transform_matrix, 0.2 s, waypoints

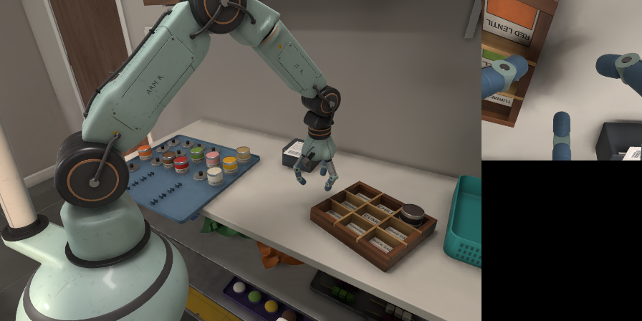R 434 -331 109, 7 -3 -100, 60 80 2, 67, tips 0 -41 146, 36 21 147, -36 21 146. Base. Camera -316 -475 605, 77 41 -49, 44 -90 -6
matrix: -0.795 0.602 0.067 0.434 0.602 0.798 -0.027 -0.331 -0.070 0.019 -0.997 0.109; gripper: 0.067; thumb: 0.000 -0.041 0.146; index: 0.036 0.021 0.147; middle: -0.036 0.021 0.146
base: 0.000 0.000 0.000

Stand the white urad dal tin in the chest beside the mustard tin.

matrix: -0.817 0.574 0.054 0.435 0.573 0.819 -0.019 -0.278 -0.056 0.015 -0.998 0.109; index: 0.036 0.021 0.146; middle: -0.037 0.021 0.146
